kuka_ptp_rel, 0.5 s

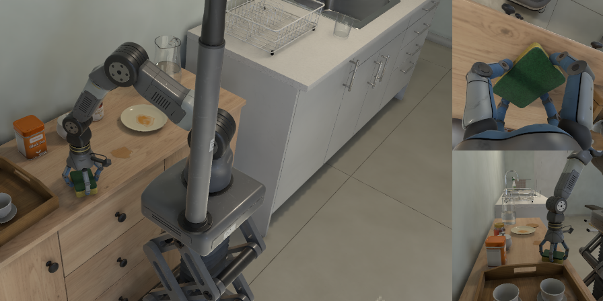R joints -20 52 100 0 27 -43, 390 138 25, 0 0 -100, 45 89 0, 59, tips 0 -38 123, 49 0 123, 0 34 124, -49 0 123. Torso joints 266. Camera -599 887 1151, 42 -66 -62, -79 -61 10

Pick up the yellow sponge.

PTP_REL {A1 2.61, A2 -4.28, A3 0.57, A4 0.00, A5 3.79, A6 -2.12}
GRIP(31.6)
SET_thumb({thumb_x 0.0, thumb_y 6.9, thumb_z -0.8})
SET_index({index_x -7.7, index_y 0.0, index_z -0.8})
SET_middle({middle_x 0.0, middle_y -7.3, middle_z -2.2})
SET_ring({ring_x 7.6, ring_y 0.0, ring_z -0.8})
